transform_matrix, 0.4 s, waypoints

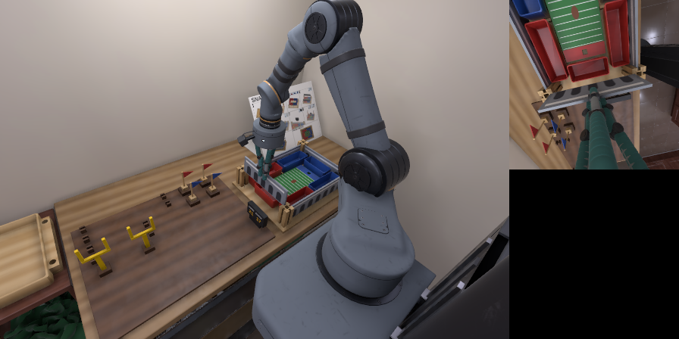R 482 -142 154, 0 0 -100, -86 -51 0, 12. Base. Camera -5 326 719, 59 -51 -63, -61 -79 6
matrix: 0.507 -0.862 0.001 0.482 -0.862 -0.507 -0.003 -0.142 0.003 0.001 -1.000 0.154; gripper: 0.012
base: 0.000 0.000 0.000

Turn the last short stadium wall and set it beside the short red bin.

matrix: 0.506 -0.862 0.002 0.481 -0.862 -0.506 -0.004 -0.142 0.004 0.000 -1.000 0.146; gripper: 0.007
